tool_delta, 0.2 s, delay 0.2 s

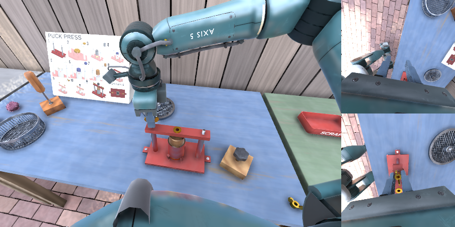R -54 305 280, 1 100 1, -3 -1 100, 17. L -358 171 168, 1 100 -1, 16 1 99, 40. Base. Camera 1327, 0 71 71, 100 0 0

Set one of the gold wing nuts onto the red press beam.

R500500511500500500493 B500500500
